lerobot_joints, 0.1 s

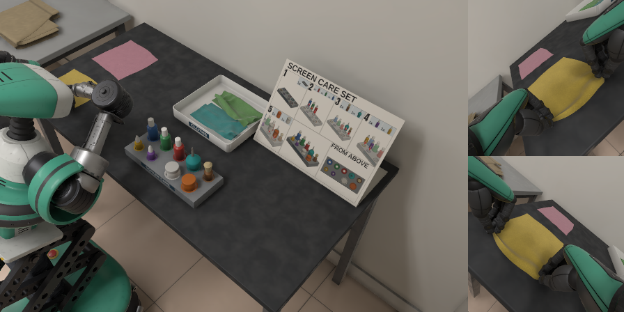R joints 138 -12 -92 103 71 -87 112, 390 228 18, 6 10 -99, 99 14 7, 0, tips 14 40 125, 21 51 126, 3 49 126, -12 47 122, -28 49 109. L joints 131 124 -89 135 101 -68 -2, 404 388 17, 2 -10 -99, -97 25 -5, 0, tips 16 -41 125, 22 -51 126, 4 -49 126, -13 -46 122, -28 -49 109. Torso joints 61. Base. Camera -169 -1016 1124, 52 41 -75, 63 -78 1
{"right_j1.pos": 137.7, "right_j2.pos": -12.4, "right_j3.pos": -91.6, "right_j4.pos": 103.0, "right_j5.pos": 70.8, "right_j6.pos": -87.0, "right_j7.pos": 111.9, "right_grip.pos": 0, "right_thumb_x.pos": 14.4, "right_thumb_y.pos": 40.3, "right_thumb_z.pos": 125.5, "right_index_x.pos": 21.2, "right_index_y.pos": 50.7, "right_index_z.pos": 125.8, "right_middle_x.pos": 3.2, "right_middle_y.pos": 48.9, "right_middle_z.pos": 126.2, "right_ring_x.pos": -12.2, "right_ring_y.pos": 46.8, "right_ring_z.pos": 121.9, "right_little_x.pos": -28.0, "right_little_y.pos": 48.7, "right_little_z.pos": 109.3, "left_j1.pos": 131.0, "left_j2.pos": 124.1, "left_j3.pos": -89.3, "left_j4.pos": 134.6, "left_j5.pos": 100.7, "left_j6.pos": -68.1, "left_j7.pos": -2.1, "left_grip.pos": 0, "left_thumb_x.pos": 15.6, "left_thumb_y.pos": -40.6, "left_thumb_z.pos": 125.4, "left_index_x.pos": 22.3, "left_index_y.pos": -51.5, "left_index_z.pos": 126.1, "left_middle_x.pos": 4.3, "left_middle_y.pos": -48.8, "left_middle_z.pos": 125.7, "left_ring_x.pos": -12.7, "left_ring_y.pos": -46.5, "left_ring_z.pos": 121.9, "left_little_x.pos": -27.7, "left_little_y.pos": -49.1, "left_little_z.pos": 109.3, "t1.pos": 61.4, "forward.pos": 0.0, "left.pos": 0.0, "turn_left.pos": 0.0}

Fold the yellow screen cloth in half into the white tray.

{"right_j1.pos": 137.8, "right_j2.pos": -12.3, "right_j3.pos": -91.4, "right_j4.pos": 103.0, "right_j5.pos": 71.0, "right_j6.pos": -87.2, "right_j7.pos": 111.7, "right_grip.pos": 0, "right_thumb_x.pos": 15.8, "right_thumb_y.pos": 53.8, "right_thumb_z.pos": 120.8, "right_index_x.pos": 20.3, "right_index_y.pos": 42.8, "right_index_z.pos": 123.1, "right_middle_x.pos": 4.2, "right_middle_y.pos": 44.9, "right_middle_z.pos": 124.3, "right_ring_x.pos": -12.2, "right_ring_y.pos": 46.7, "right_ring_z.pos": 121.8, "right_little_x.pos": -27.9, "right_little_y.pos": 48.7, "right_little_z.pos": 109.4, "left_j1.pos": 131.1, "left_j2.pos": 123.9, "left_j3.pos": -89.0, "left_j4.pos": 134.6, "left_j5.pos": 100.9, "left_j6.pos": -68.3, "left_j7.pos": -2.0, "left_grip.pos": 0, "left_thumb_x.pos": 15.7, "left_thumb_y.pos": -54.9, "left_thumb_z.pos": 120.5, "left_index_x.pos": 20.8, "left_index_y.pos": -42.5, "left_index_z.pos": 123.2, "left_middle_x.pos": 4.5, "left_middle_y.pos": -46.0, "left_middle_z.pos": 124.4, "left_ring_x.pos": -12.7, "left_ring_y.pos": -46.4, "left_ring_z.pos": 121.9, "left_little_x.pos": -27.6, "left_little_y.pos": -49.5, "left_little_z.pos": 109.2, "t1.pos": 61.3, "forward.pos": 0.0, "left.pos": 0.1, "turn_left.pos": 0.0}
